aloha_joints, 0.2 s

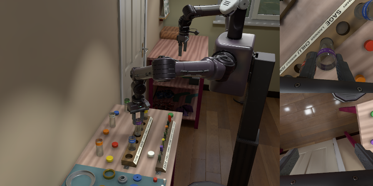R joints 162 57 -146 118 -85 33 135, 397 -320 366, 0 0 -100, 0 100 0, 110. L joints 105 52 -125 104 -65 3 101, 462 274 127, 0 0 -100, 63 78 0, 35. Torso joints 868. Base. Camera -45 1392 912, 36 -82 -44, -91 -41 1
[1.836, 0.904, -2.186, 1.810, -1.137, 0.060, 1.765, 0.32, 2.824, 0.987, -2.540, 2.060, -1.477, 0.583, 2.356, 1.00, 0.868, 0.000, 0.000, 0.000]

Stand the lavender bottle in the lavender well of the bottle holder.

[1.811, 0.889, -2.186, 1.780, -1.122, 0.067, 1.754, 0.23, 2.824, 0.986, -2.540, 2.060, -1.477, 0.583, 2.356, 1.00, 0.868, 0.000, 0.000, 0.000]
